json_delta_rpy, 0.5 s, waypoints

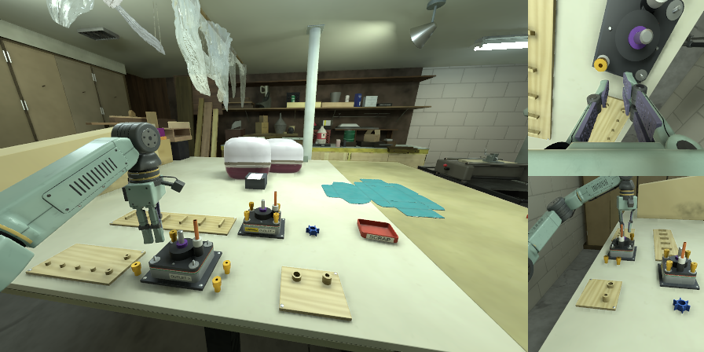R 726 79 96, 0 0 -100, -98 18 0, 23. Base. Camera 243 -35 371, 89 -36 -28, -37 -93 0

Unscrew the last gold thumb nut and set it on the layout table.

{"arm": {"position": {"x": 9.0, "y": -21.0, "z": 9.9}, "rotation": {"roll": 0.0, "pitch": 0.1, "yaw": -57.5}}, "base": {"forward": -0.2, "left": 0.1, "turn_left": 0.0}}
